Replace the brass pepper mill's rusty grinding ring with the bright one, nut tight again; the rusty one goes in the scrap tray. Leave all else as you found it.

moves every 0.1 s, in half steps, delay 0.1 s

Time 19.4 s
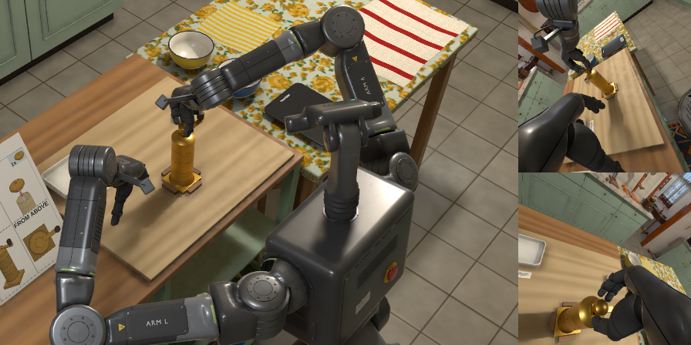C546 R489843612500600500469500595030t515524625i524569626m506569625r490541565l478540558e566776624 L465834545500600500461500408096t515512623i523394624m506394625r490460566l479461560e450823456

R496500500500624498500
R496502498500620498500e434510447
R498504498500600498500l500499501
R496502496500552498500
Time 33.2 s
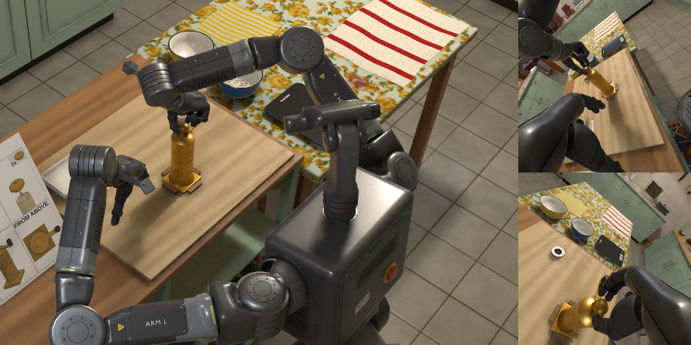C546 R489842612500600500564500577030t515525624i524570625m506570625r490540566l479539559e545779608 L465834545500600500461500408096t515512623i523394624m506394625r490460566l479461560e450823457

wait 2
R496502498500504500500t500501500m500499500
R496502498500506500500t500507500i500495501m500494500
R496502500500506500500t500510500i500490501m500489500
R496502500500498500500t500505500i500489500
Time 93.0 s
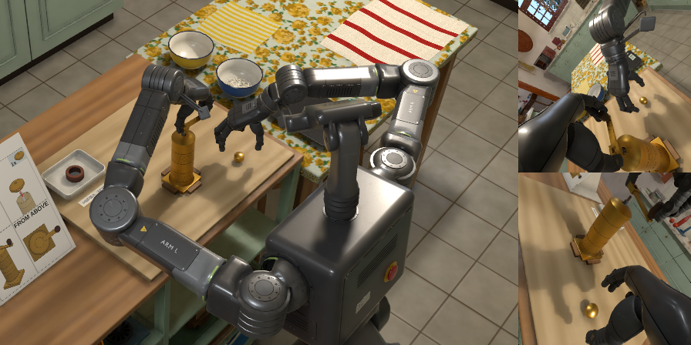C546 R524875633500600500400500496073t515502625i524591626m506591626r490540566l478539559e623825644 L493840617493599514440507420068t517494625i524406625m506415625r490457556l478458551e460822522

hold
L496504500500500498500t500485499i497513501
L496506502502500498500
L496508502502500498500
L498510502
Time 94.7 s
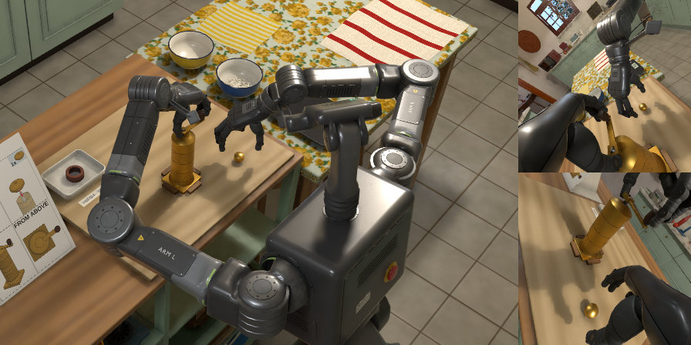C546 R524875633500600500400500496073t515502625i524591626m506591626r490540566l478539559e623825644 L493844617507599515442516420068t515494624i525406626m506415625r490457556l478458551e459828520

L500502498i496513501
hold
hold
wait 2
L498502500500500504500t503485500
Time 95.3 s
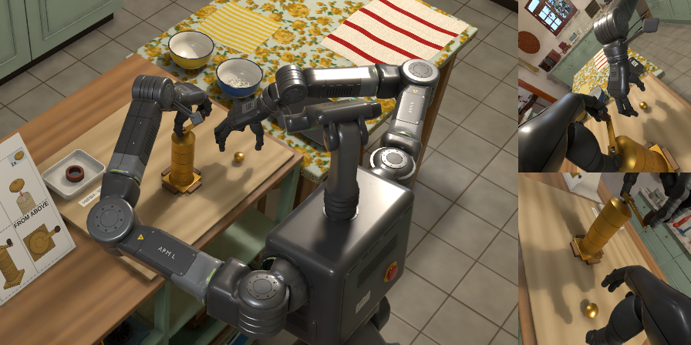C546 R524875633500600500400500496073t515502625i524591626m506591626r490540566l478539559e623825644 L493844617503599516441515420068t515494624i525406626m506415625r490457556l478458551e459828520

L500500502498502510500
L502500502497504520500
L504502502497504526500
L504504500499502520500
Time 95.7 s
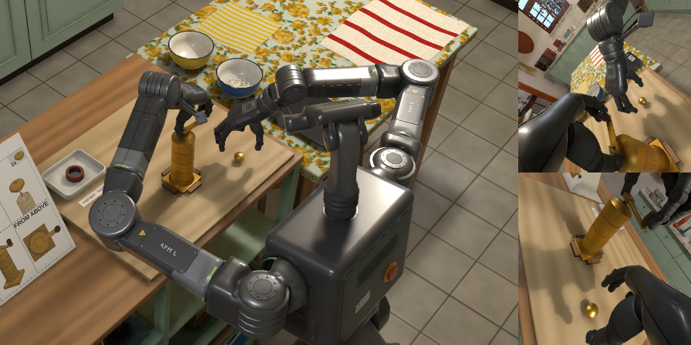C546 R524875633500600500400500496073t515502625i524591626m506591626r490540566l478539559e623825644 L493844618496599515439509421068t516494625i525406626m506415625r490457556l478458551e460825522

L502506500
L498506500
L498508500500500498500
L494506498500500494500
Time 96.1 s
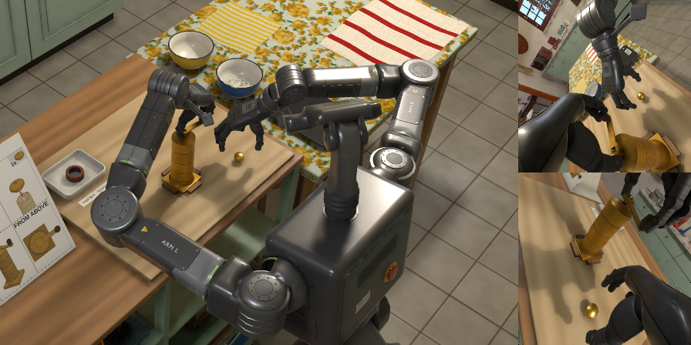C546 R524875633500600500400500496073t515502625i524591626m506591626r490540566l478539559e623825644 L494845618487598514438503422068t516494625i524406626m506415625r490457556l478458551e460823522

L492502498501498486500
L488500499503496478500
L486502499505496472500
L488502499501498474500
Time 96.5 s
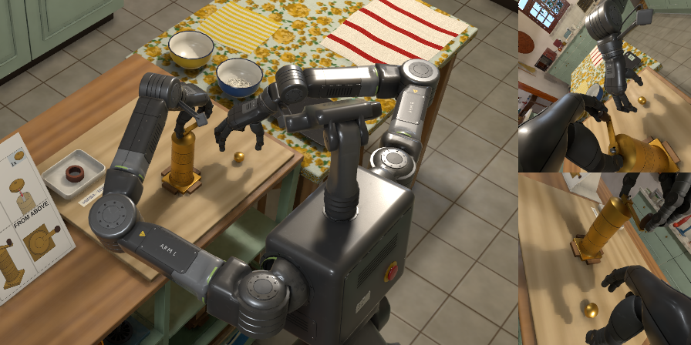C546 R524875633500600500400500496073t515502625i524591626m506591626r490540566l478539559e623825644 L493845618498599516440511421068t516494625i524406626m506415625r490457556l478458551e459826521

L490504500495500478500
L498502500500500504500
hold
hold
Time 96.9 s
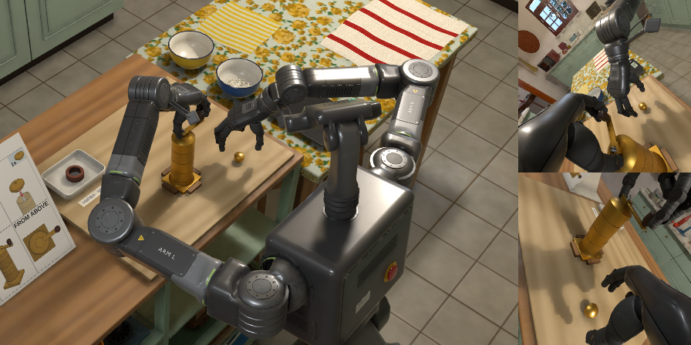C546 R524875633500600500400500496073t515502625i524591626m506591626r490540566l478539559e623825644 L493845618504599516441515421068t517494625i524406626m506415625r490457556l478458551e459829521

L496502498502500500500
hold
hold
R496524498t500503500i500497500m500495500 L496502498500500498500t500492500i498507501m501502500
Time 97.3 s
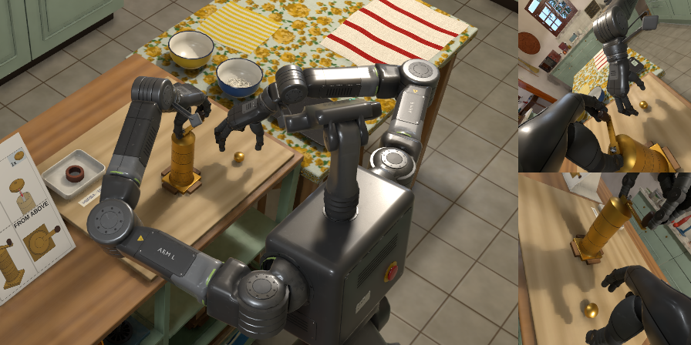C546 R524875633500600500400500496073t515502625i524591626m506591626r490540566l478539559e623825644 L493845618503599517441515421068t517494625i524406626m506415625r490457556l478458551e459829520

R496544498t500509500i500492500m500490500 L494500498t500499500i500501500m500501500
R496546500t500510500i500490500m500488500 L494500500500500498500t500501500i500499500m500499500
R496532500t500510500i500490500m500488500 L496500500t500502500i500499500m500498500
R496518498t500509500i500489500m500488500 Lt500502500i499499500m501497500
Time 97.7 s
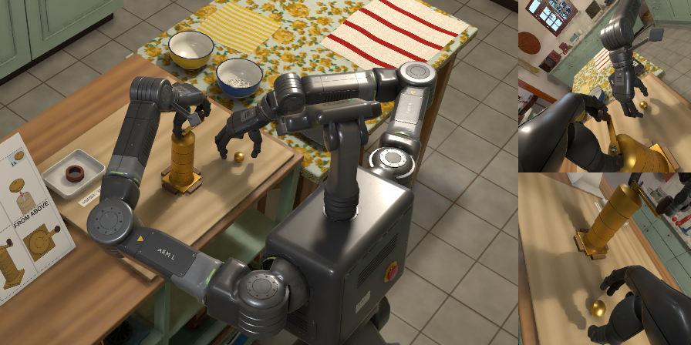C546 R524883633500600500400500496055t515511625i524582626m506580626r490540566l478539559e622827644 L492845618504599517441516421071t516495625i525404625m506414625r490457556l478458551e459829520

Rt500509500i500488500m500487500 L498498498t500503500i499498500m500497500
R498502500t500509500i500487500m500487500 L496484500t500509500i499493500m500487500r500502502l500501501
Rt500510500i500486500m500488500 L496464500t499511500i499491499m500486500r500502506l501502505
Rt500511499i500493499m500494499 L496440498m500489500r500500505l500501504
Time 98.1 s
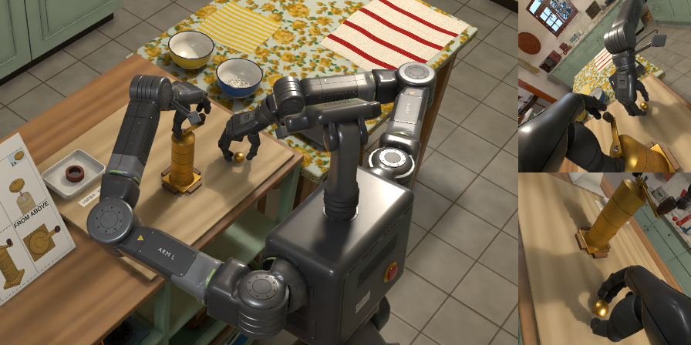C546 R524884633500600500400500496029t515521625i524568626m506564626r490540566l478539559e622828644 L492842618504599517441516421085t516501625i524398625m506405626r490459557l478459551e459828520

Rt500512499i500493499m500496499 L494428490i500498500m500496500r500500503l500500504
Rt500503499i500498499 L482440463498498500500i500502501r500500502l500501504
Rt501506498i499495499m500494498r500500498l501500498 L469466431494494500500i500503501r500500502l501501504e476474457
Rt501507497i499494498m500493497r500500497 L458488406494490500500i500503501r500500502l501501503e465488433
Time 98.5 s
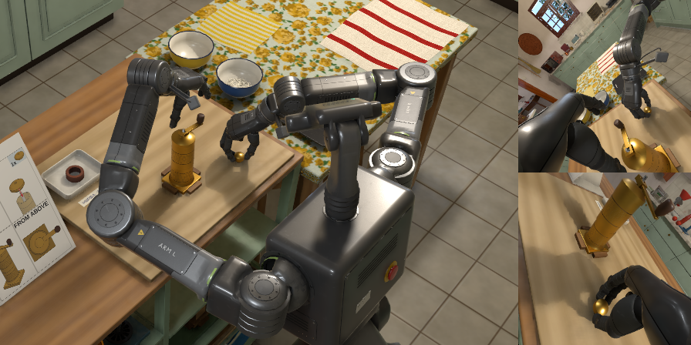C546 R524884633500600500400500496020t515527625i524562626m506561626r490540566l478539559e622828644 L491829612503599516442515420095t515507625i524396625m506398626r490459562l478461557e459822520

R496498498l501501497 L458504396492490498500i500503501r500500502e465500421
R496486498500496500500t500511498i499494499m500494498r500500497 L455512392492490498500i500502500r500500502e468506415
R498468500500490500500r500500497l500500498 L455514394492490498500e474506415
R498436502500476500500l500500498 L455512394492490500500r500500501
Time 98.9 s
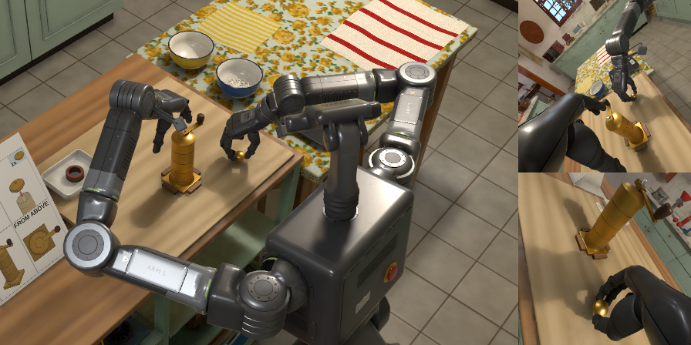C546 R524883632500600500400500495019t515526624i524560625m506559625r491540563l479540556e622827644 L483829593502599512447511416094t515507625i524399626m506398626r490459564l479461559e451822502

R498410500500462498500r499500497l500500498 L455514394490492500500r500501501
R496388498500450498500 L455514390490492498500
R494378498500444498500t501513496i499494497m500493497r500501497l500501498 L453512392492490498500
R490374496500440498500t502515496i499493497m500492497l500501498 L453512392492490500500
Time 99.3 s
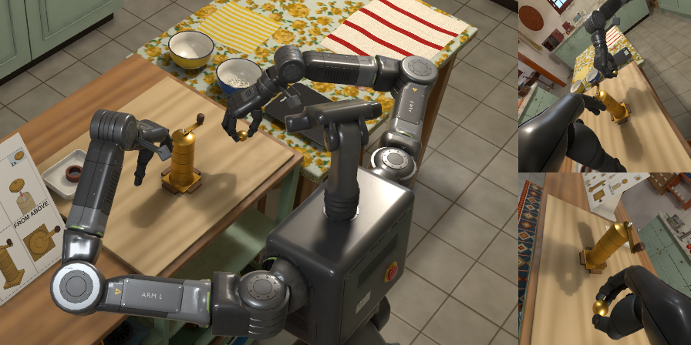C546 R524862633500600501406500466018t515526625i524560626m506559626r490540559l479540554e621824644 L474832568502600506454506411093t515507625i524399625m506398626r490460566l479461559e447825481

R484378491500438498500r500501498l500501498e446462510 L456510398490490500500e508496412
R463390478498432498500r500501498e416458512 L465510417492492498500e511490427
R438406465500426498500t501515496l500501499e386460505 L473508439494496498500e510492448
R412436450500424498500r500501499e362466496 L483506467e505498478
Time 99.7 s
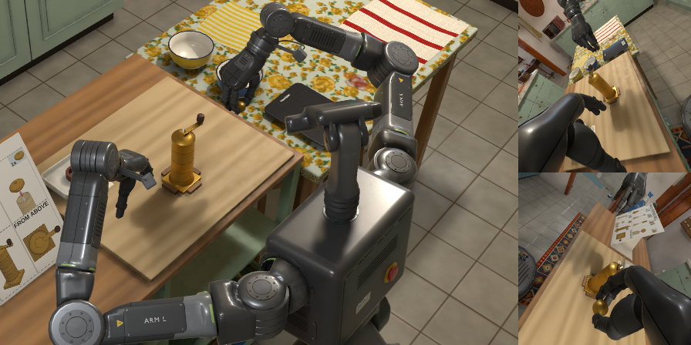C546 R521840630500600500426500432018t515527624i524560625m507559626r490541557l478541552e606816647 L467833549501600502460502408093t515507625i524399625m506398626r490460566l479461559e449826461

R397462442500430498500e359474482 L492502488498500500500
R393486438500436498500e359482468
R399498440500444500500e374488459
R420512451500456500500e404496460 L498500500
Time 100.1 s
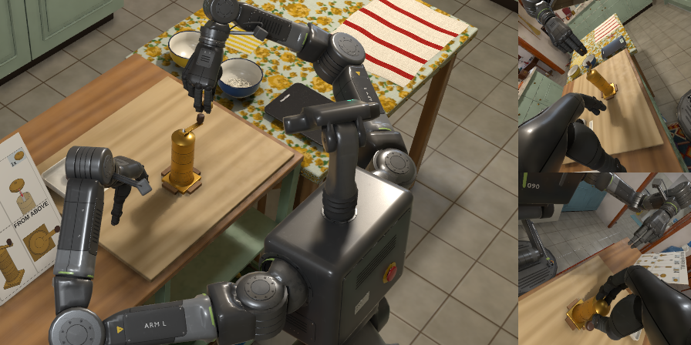C546 R499830617500600500475500403018t515527624i524560625m507559626r490542556l478542551e574810643 L465834545501600500460500408093t515507625i524399625m506398626r490460566l479461559e449827458

R445530468500470500500e443508474
R471534485500486500500
R488538497502496500500
R492524500t501511498i499495499m499494498r499501499
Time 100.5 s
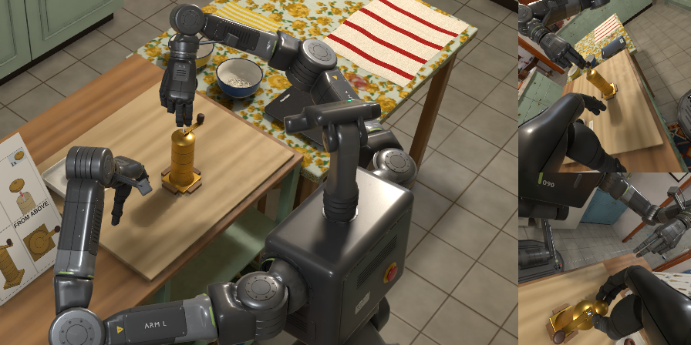C546 R490836611500600500493500400018t515527624i524560625m507559626r490542556l478542551e557810635 L465834545501600500460500408093t515507625i524399625m506398626r490460566l479461559e450826457

R494510500
hold
hold
hold
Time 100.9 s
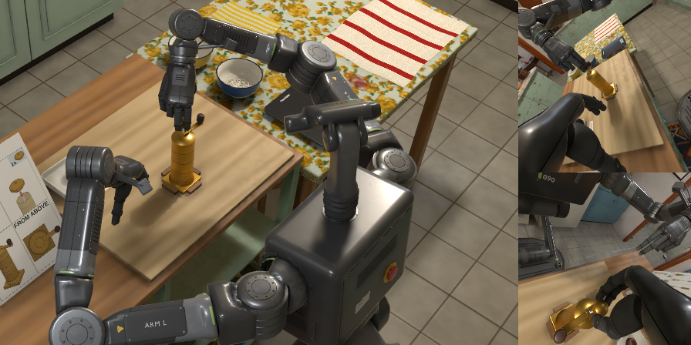C546 R489838611500600500493500400018t516526625i524560626m506559626r490543556l478542551e557812636 L465834545501600500460500408093t515507625i524399625m506398626r490460566l479461559e450826457

R498504500
R498508500
R496510500
R496512500
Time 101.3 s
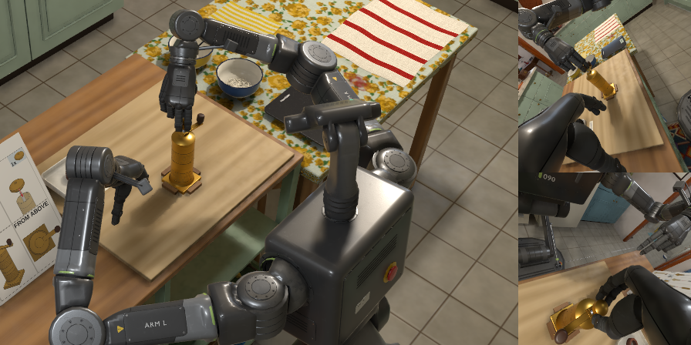C546 R489839611500600501493500400018t516526625i524560626m506559626r490543556l478542551e558812636 L465834545501600500460500408093t515507625i524399625m506398626r490460566l479461559e450826457

R496512500
R496512502
R496512502
R496510500
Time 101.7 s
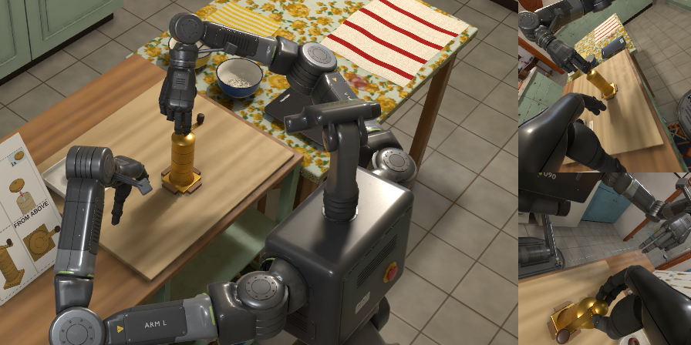C546 R489841611500600500493500400018t516526625i524560626m506559626r490543556l478542551e558814636 L465834545501600500460500408093t515507625i524399625m506398626r490460566l479461559e450826457

R496508500
hold
R496500500t500513496m500494497
R498500500t500514496i499494498
hold
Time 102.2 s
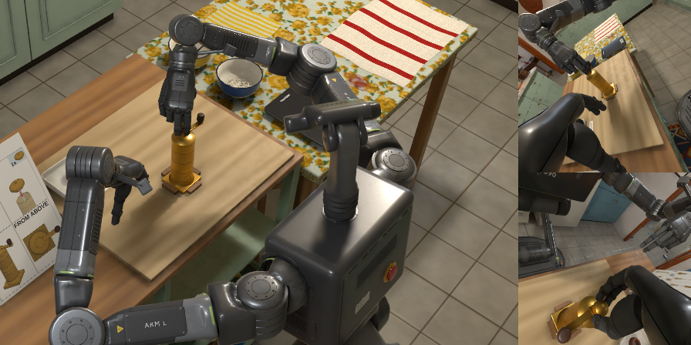C546 R489842611500600500493500400018t515526625i524560626m506559626r490543556l478542551e558814636 L465834545501600500460500408093t515507625i524399625m506398626r490460566l479461559e450826457

Rm500493497
hold
hold
R496502500498546500500t501515496
R496502500498594500500m500492496
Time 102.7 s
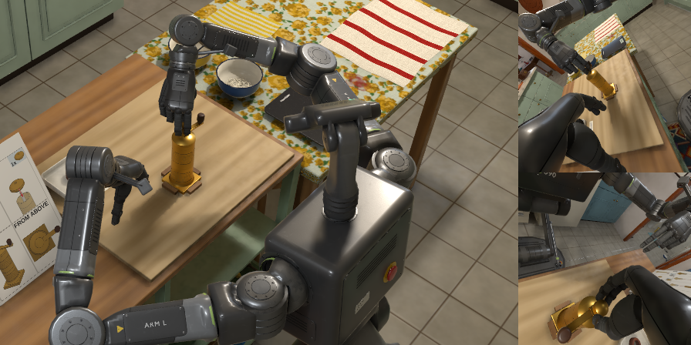C546 R489842611500600500493500400018t515526624i524560625m506559626r490543556l478542551e558814637 L465834545501600500460500408093t515507625i524399625m506398626r490460566l479461559e450826457

R498500502498614500500t503516496e612488543
R496500502500614500500
R494500500500608502500e591460518
R496500498500602502500
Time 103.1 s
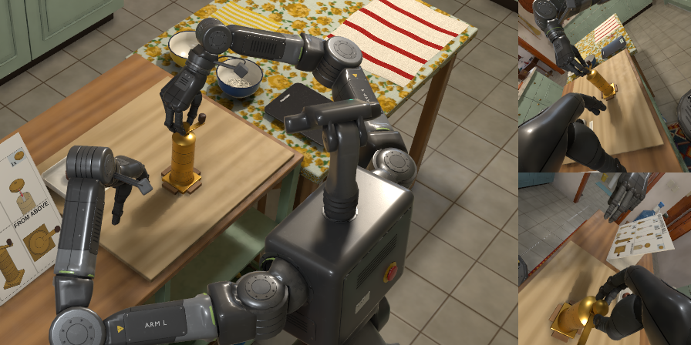C546 R489842612501600500428501431018t514527624i524560625m507559626r490543556l478542551e575812643 L465834545501600500460500408093t515507625i524399625m506398626r490460566l479461559e450826457

R496500498498598502500e550450502
R496500500498596502500
R496500500500598502500
R496500498500602500500e489448480
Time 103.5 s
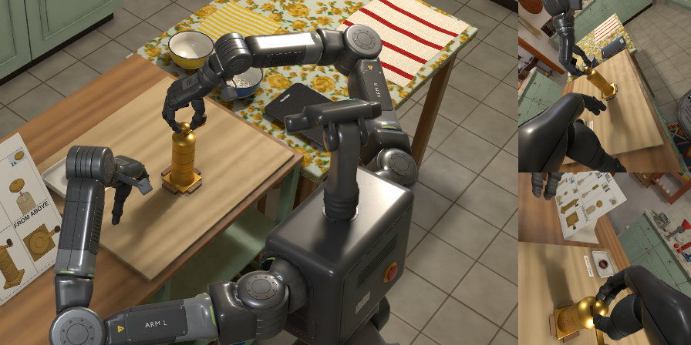C546 R489842612501600499400501494018t514527624i524560625m507559626r490543556l478542551e583803643 L465834545501600500460500408093t515507625i524399625m506398626r490460566l479461559e450826457

R496500498500604500500t504515496i498493498m499491496
R496500500500610500500e448446462
R496500500502614500500
R496500498502616500500e430446443
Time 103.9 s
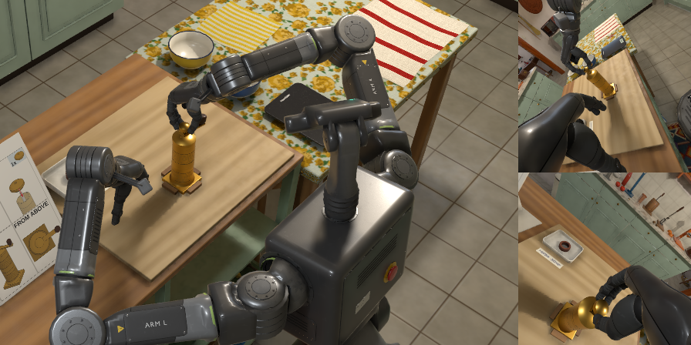C546 R489843613500600498423501564018t514527624i524560626m506559626r490543556l478542551e574792637 L465834545501600500460500408093t515507625i524399625m506398626r490460566l479461559e450826457

R498498498502616498500
R498500498500616498500e431460433
R498500498500616498500e441452422
R498500498502616498500e443468428
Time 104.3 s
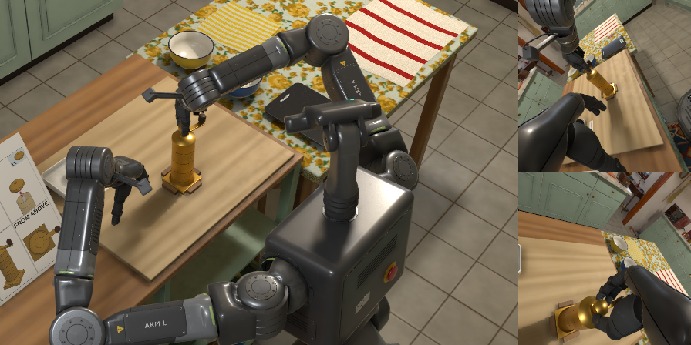C546 R490843613500600499496501600018t515527624i524560626m506559626r490543556l478542551e557784624 L465834545501600500460500408093t515507625i524399625m506398626r490460566l479461559e450826457

R498498498502608498500
R496498498500570498500
R496500500500528500500
hold
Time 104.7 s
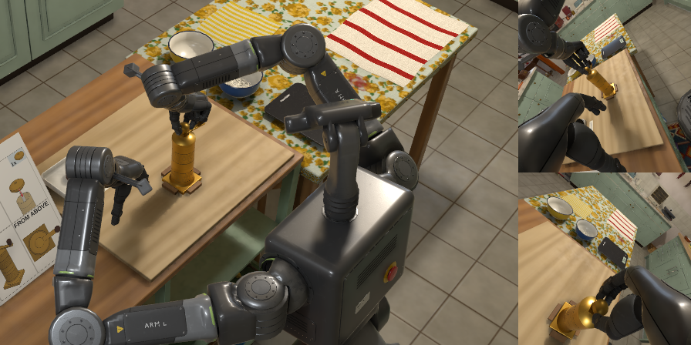C546 R490843612500600499562500579018t516527624i524560626m506559626r490543556l478542551e546782613 L465834545501600500460500408093t515507625i524399625m506398626r490460566l479461559e450826458

hold
hold
R496500498500504498500t501507498i499496498m500496498
R496500498500498498500t500499500i500499500m500499500
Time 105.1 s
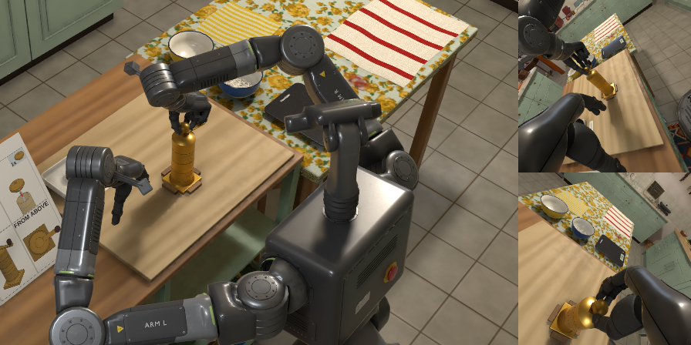C546 R490843613500600500563501577018t516527624i524560626m506559626r490543556l478542551e545782612 L465834545501600500460500408093t515507625i524399625m506398626r490460566l479461559e450826457

R492500496500458500500i500501500m500501500e531480515
R490498494500414500500t500499500i500502500m500502500e557470530
R492498494500390500500t500498500i500502500m500502500e576474547
R494500498500384500500t500497500i500502500m500502500e591484560
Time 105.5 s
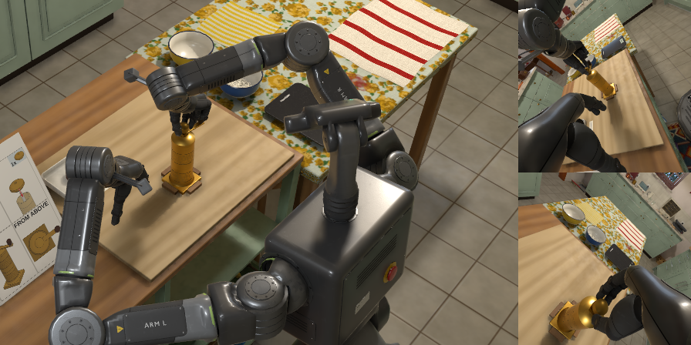C546 R490842612500600500539500592022t516526624i524563626m506561626r490543556l478542551e549780614 L465834545501600500460500408093t515507625i524399625m506398626r490460566l479461559e450826458

R496502500500386500500t500496500i499507499m500509499r500499504l501498502
R498502498500388500500t499498500i499507499m500509498l500499503
R498500498500388500500t499501500i500505499m500508498r500498507l501498506e603528570
R498500500500388500500i500501500m500502500l500499504
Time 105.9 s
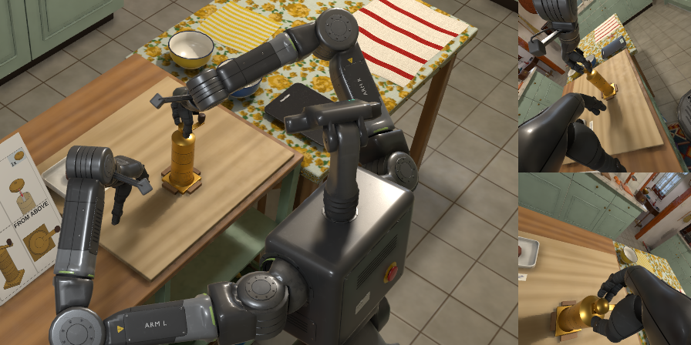C546 R489842612500600500457500591032t516522624i523569625m506569625r490542559l478541553e566780627 L465834545501600500460500408093t515507625i524399625m506398626r490460566l479461559e450826458

R498502502500394500500i500499500m500498501r500500504e593548558
R498504504500400500500r500500502l500500502
R498502502500404498500r500500502
R496502502498408498500
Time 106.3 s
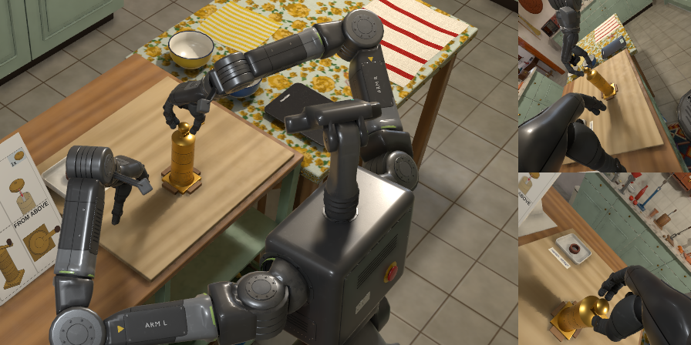C546 R489842612500600500409500542032t515524624i523570625m506571625r490541563l478540557e581789638 L465834545501600500460500408093t515507625i524399625m506398626r490460566l479461559e450826458

R496502502498406500500r500500502l501500501e523572531
R496504504498404500500e499592528
R496504504500402498500e475596519
R496506502500394498500l500500501
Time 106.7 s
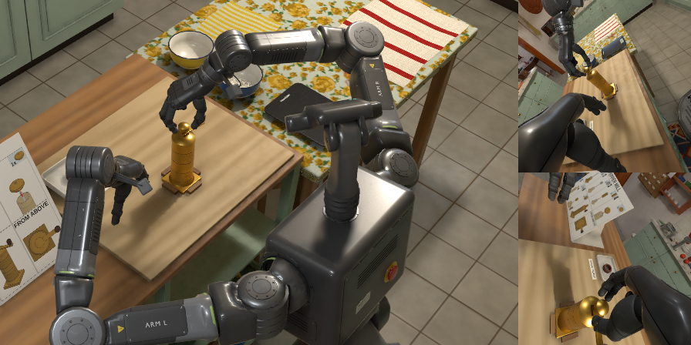C546 R490842612500600500405500468031t515524624i523570625m506570626r490541566l479540559e583804643 L465834545501600500460500408093t515507625i524399625m506398626r490460566l479461559e450826457

R496500502500390498500
R496502500500386498500
R496502498500390500500e421502469
R496502498498426500500
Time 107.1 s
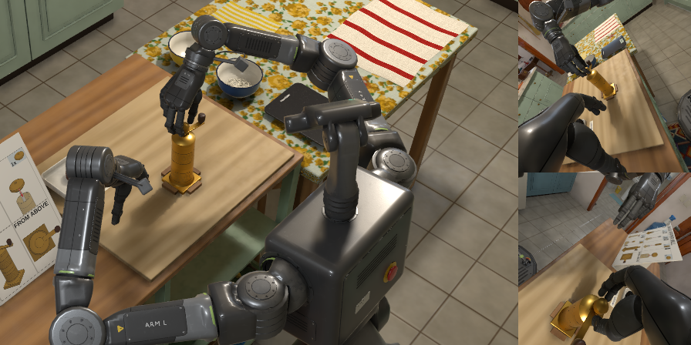C546 R490842612500600500456500410031t515524624i523570625m506570626r490541566l478539560e567815641 L465834545501600500460500408093t515507625i524399625m506398626r490460566l479461559e450826457

R496500500500468498500
hold
hold
hold
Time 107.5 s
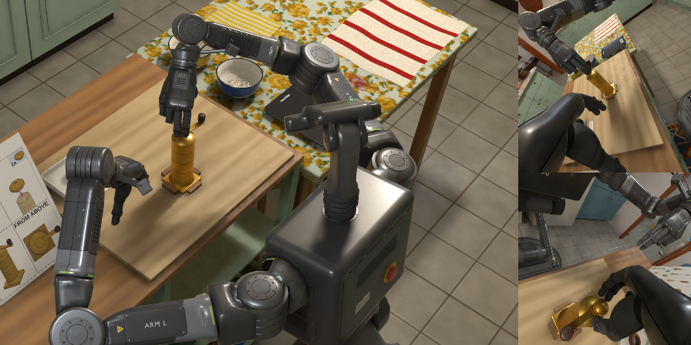C546 R489842612500600499488499401031t515524624i523570625m506570626r490541566l478540560e559814637 L465834545501600500460500408093t515507625i524399625m506398626r490460566l479461559e450826457

hold
R496502498500498500500t500502500i500499500m500497500
R496504500500494500500t500507500i500493500m500492500
R496504500500494500500t500509500i501491500m500492500
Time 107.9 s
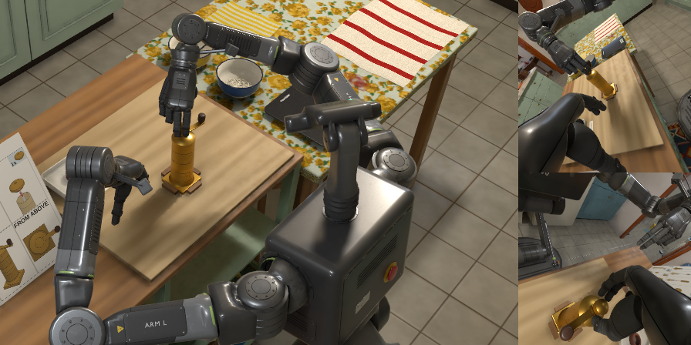C546 R489842612500600500488500401031t515524624i523570625m506570626r490541566l478540560e559814637 L465834545501600500460500408093t515507625i524399625m506398626r490460566l479461559e450826457

R494502500502502500500t500505499i500498500m500498499r500500499l500500499
R496502500502542500500t501508498i500499499m500498498r500500497l501500498e553494526
R496502500500586500500t501513496i499498498m500495497l501500497
R500500500498610500500i499496499r500500497e610484541
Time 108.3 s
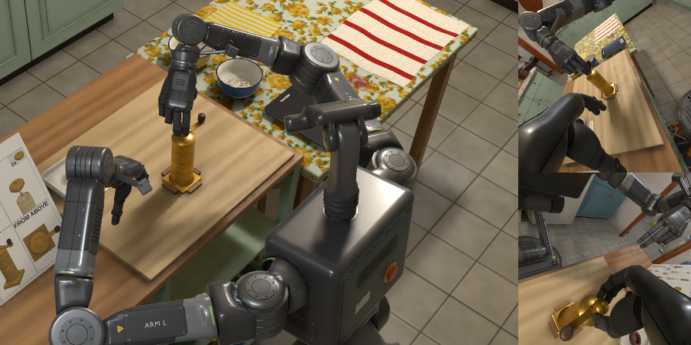C546 R489842612500600501480501402021t515528624i524565625m506564625r490541565l478540559e561814638 L465834545501600500460500408093t515507625i524399625m506398626r490460566l479461559e450826457

R498498498500614502500t502513497i499494499m499493498r500500497l501500498
R498498496500608502500l501500498e589458516
R496498496498600502500r500500497l500500498
R496498498498596502500l500500498e552450498
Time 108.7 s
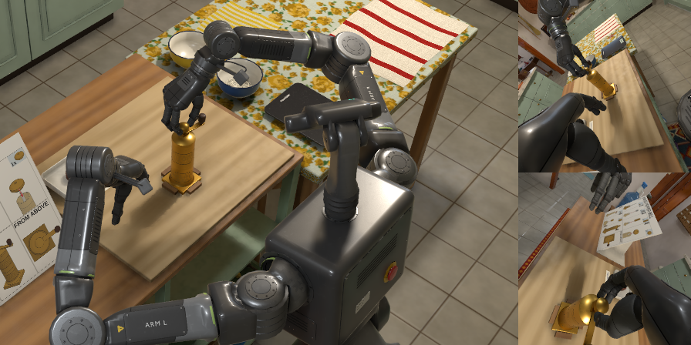C546 R490842612501600501416501446019t514530624i524564625m506563625r490541562l479540556e579808644 L465834545501600500460500408093t515507625i524399625m506398626r490460566l479461559e450826457

R496500498500592502500
R496498496500594502500r500501497l500501498
R496498496500596502500e491446478
R494498498502600500500
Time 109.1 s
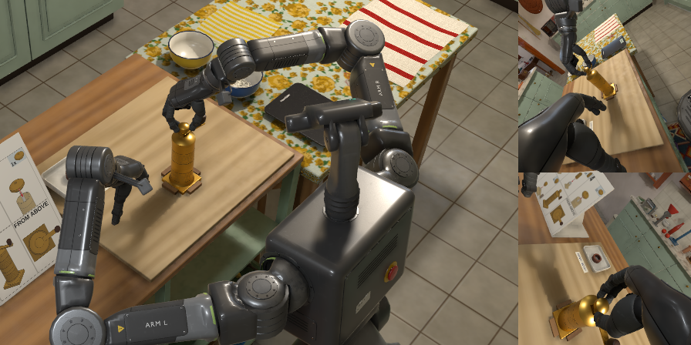C546 R490842612501600499401501511018t514530624i524564625m506563625r490541559l479540554e583799642 L465834545501600500460500408093t515507625i524399625m506398626r490460566l479461559e450826457

R494498498502606500500t504512496i499494498r500501498l500501498
R494498498502612500500e436448453
R494498498502616500500e427448441
R494498498502618500500e423456435
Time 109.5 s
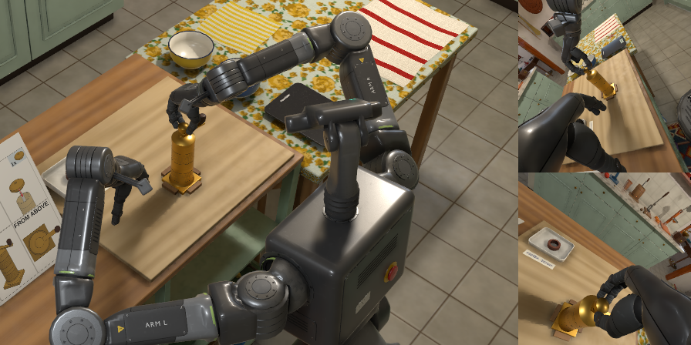C546 R490843612500600499435501576018t514530624i524564625m505563625r490542557l478541551e571788634 L465834545501600500460500408093t515507625i524399625m506398626r490460566l479461559e450826457

R494498500502616500500e427470437
R494498500502616498500e433470431
R494498500500616498500e435484435
R496498500500612498500e446492442
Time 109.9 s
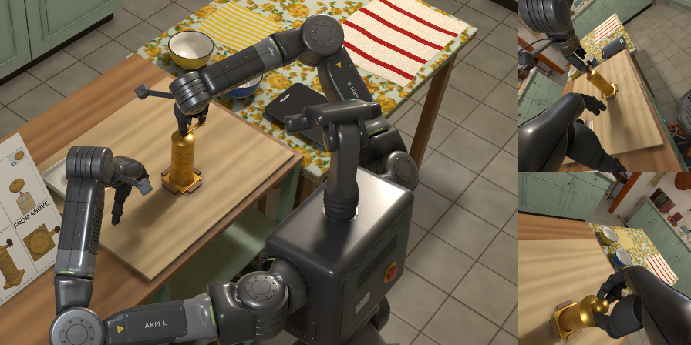C546 R489843612499600499503501600018t515530624i524564625m505563625r490542556l478541551e554781619 L465834545501600500460500408093t515507625i524399625m506398626r490460566l479461559e450826458

R496498500500580498500e468494461
R496498500502534498500
R496498500
hold
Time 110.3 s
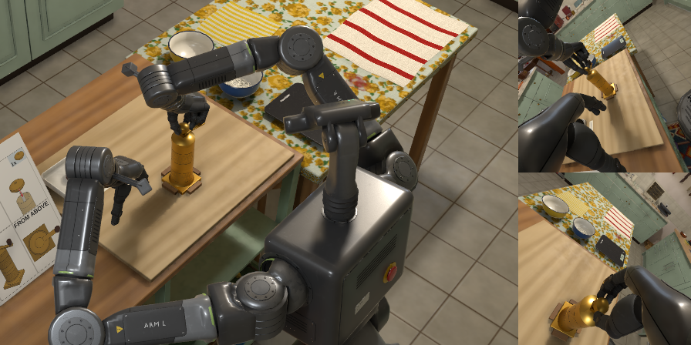C546 R489843612500600500564500577018t515530624i524564625m505563625r490542556l478541551e545781610 L465834545501600500460500408093t515507625i524399625m506398626r490460566l479461559e450826458

R496498500500500500500
Rt501507498i499496499m500497499r500501500
R496498500500504500500t500501500i500499500m500499500r500501500
R496498500500488500500t500499500i500501500m500501500r500499500
R496500500500444500500t500499500i500502500m500502500r500499500
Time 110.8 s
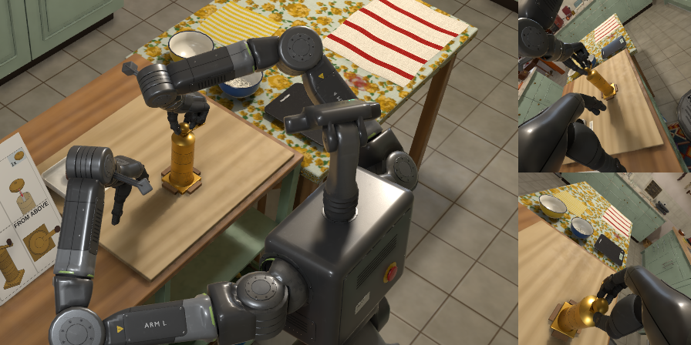C546 R489842612500600500565500576020t515529624i524565625m505564625r490543556l478541551e544781610 L465834545501600500460500408093t515507625i524399625m506398626r490460566l479461559e450826458

R496500500500404500500t500498500i500502500e570468541
R498500498500388500500t500498500i500503500m500502500
R498500498500386498500t500497500i500502500m500503500
R498502500500388498500t500498500e595502566
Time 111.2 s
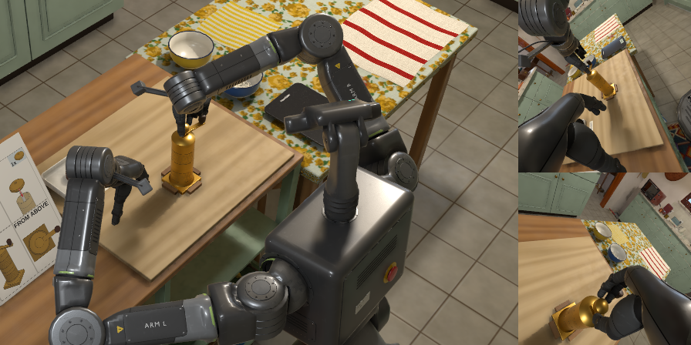C546 R489842612500600500502500600025t515527624i524568625m505566626r490542556l478541551e554777616 L465834545501600500460501408093t515507625i524399625m506398626r490460566l479461559e450826458

R496502500500386500500m500502500r500498503l501498503
R498500498500386500500t500499500i500501500m501501500r500499506l500498505e605530572
R498502500500390500500l500499504
R498502500500394500500r500500503l500500502
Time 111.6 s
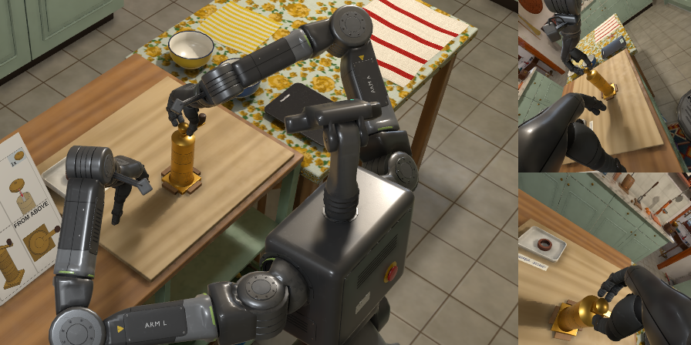C546 R490842612501600500428500570029t515525624i524569625m506569626r490540560l478539554e572780630 L465834545501600500460500408093t515507625i524399625m506398626r490460566l479461559e450826458

R496504502498398500500r500500502l500500503e576556549
R496502502498402500500r500500502l500501503
R496502502500408500500l500500503e535566535
R496502502500408498500r500500502e512594538
